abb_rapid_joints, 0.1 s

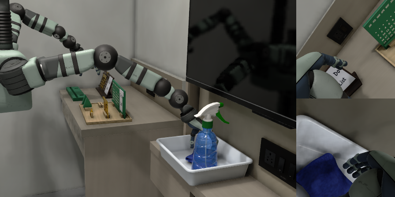R joints 110 16 -16 54 5 -21 21, 656 -476 23, -1 1 -100, 75 -67 -1, 61, tips 13 3 105, 17 76 105, 3 76 105, -11 76 102. L joints 166 42 -2 112 18 -10 -45, 505 357 160, 4 -1 -100, -99 13 -4, 81, tips 13 11 103, 20 -86 105, 6 -90 105, -8 -34 55. Torso joints 614. Base. Camera -69 -1418 507, 45 86 -25, 89 -46 2
T_ROB_R: MoveAbsJ [109.8,16.5,-15.9,54.2,4.5,-21.1,21.1], vmax, fine, tool0;
T_ROB_R: g_MoveTo 60.8;
T_ROB_R: Set_thumb [12.6,2.6,104.6];
T_ROB_R: Set_index [17.4,76.0,104.8];
T_ROB_R: Set_middle [3.2,76.2,105.2];
T_ROB_R: Set_ring [-10.8,76.2,102.1];
T_ROB_L: MoveAbsJ [166.5,42.1,-2.4,111.7,18.4,-10.1,-45.2], vmax, fine, tool0;
T_ROB_L: g_MoveTo 80.6;
T_ROB_L: Set_thumb [12.6,10.6,103.2];
T_ROB_L: Set_index [19.9,-86.1,105.3];
T_ROB_L: Set_middle [5.6,-89.8,105.0];
T_ROB_L: Set_ring [-8.4,-34.0,55.4];
Set_torso [614.2];
Set_base [0.0,0.0,0.0];

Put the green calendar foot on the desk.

T_ROB_R: MoveAbsJ [109.8,16.5,-15.9,54.1,4.5,-21.2,21.1], vmax, fine, tool0;
T_ROB_R: g_MoveTo 61.0;
T_ROB_R: Set_thumb [13.2,2.6,104.2];
T_ROB_R: Set_index [17.7,76.8,105.0];
T_ROB_R: Set_middle [3.3,76.4,105.2];
T_ROB_R: Set_ring [-10.8,76.3,102.0];
T_ROB_L: MoveAbsJ [167.2,46.9,-9.7,106.1,15.8,-13.9,-53.5], vmax, fine, tool0;
T_ROB_L: Set_thumb [12.6,11.0,103.1];
T_ROB_L: Set_index [20.0,-88.3,104.7];
T_ROB_L: Set_middle [5.5,-90.0,105.0];
T_ROB_L: Set_ring [-8.4,-34.0,55.5];
Set_base [0.0,0.1,0.0];
